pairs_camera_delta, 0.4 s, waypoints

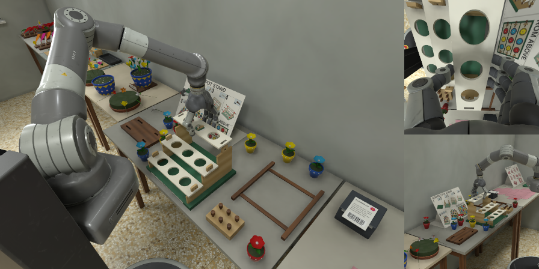R -6 -34 1057, 6 77 63, 74 -46 50, 74, tips 0 -49 176, 30 48 178, 0 48 178, -30 48 178. Base. Camera 856, -6 -77 -63

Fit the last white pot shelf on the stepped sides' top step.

position x=+5 y=+19 z=+12 rotation rx=+0.0 ry=+0.1 rz=+0.2 grip=-15 thumb thumb_x=+0 thumb_y=+24 thumb_z=-5 index index_x=+0 index_y=-14 index_z=-2 middle middle_x=+0 middle_y=-15 middle_z=-2 ring ring_x=+0 ring_y=-14 ring_z=-2 | base forward=+0 left=+0 turn_left=+0.0
